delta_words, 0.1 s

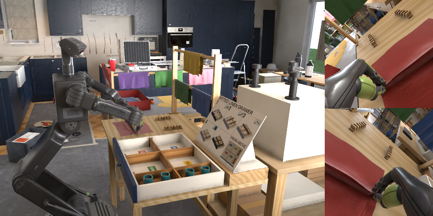R -172 688 1826, 2 100 1, 95 -2 31, 0, tips 14 37 124, 24 49 125, 6 49 125, -10 41 57, -22 41 51. L -259 688 2060, 1 100 0, -95 1 -31, 0, tips 15 -33 125, 24 -46 124, 7 -48 126, -10 -41 57, -21 -41 52. Base. Camera 717, 0 28 96, 100 0 0

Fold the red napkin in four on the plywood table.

R right 1 up 14 near 1 tipaway 0t505534483i494484492m498483490r499501499l500500500 L right 1 up 14 away 1 tipaway 0t504461481i493515492m497516490r500498499l500500499 B500500500
